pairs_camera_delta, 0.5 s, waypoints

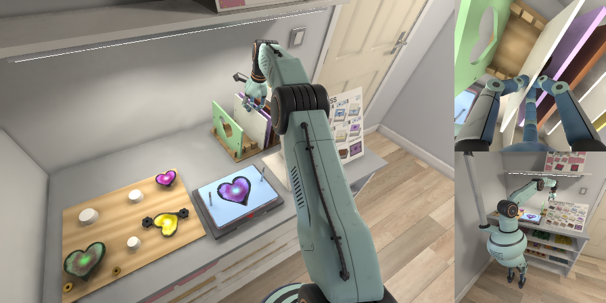R 103 -183 907, -9 58 81, 86 -37 36, 0, tips 0 -10 146, 4 5 145, -6 5 143. Base. Head -27 46. Camera 1561, 0 -69 -72

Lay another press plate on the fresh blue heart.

position x=+24 y=-18 z=-78 grip=+27 thumb thumb_x=+0 thumb_y=+26 thumb_z=-17 index index_x=-27 index_y=-19 index_z=-26 middle middle_x=+26 middle_y=-16 middle_z=-23 | base forward=+0 left=+0 turn_left=+0.0 | head pan=+0.0 tilt=+0.1
